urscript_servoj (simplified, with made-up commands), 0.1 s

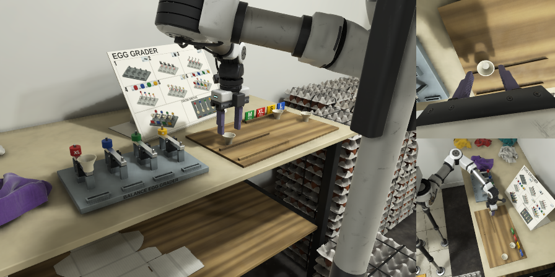R joints -65 103 106 116 85 71 -63, 673 77 62, 0 0 -100, 26 -97 0, 56. Torso joints 651. Base. Camera -153 518 423, 84 -38 -39, -41 -91 1
servoj([-1.1379, 1.7937, 1.8418, 2.0201, 1.4778, 1.2328, -1.0976])
rq_move(124)
set_torso([0.651])
set_base([0.000, 0.000, 0.0000])

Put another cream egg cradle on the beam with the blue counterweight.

servoj([-1.1272, 1.7688, 1.8779, 2.0128, 1.5149, 1.2097, -1.1063])
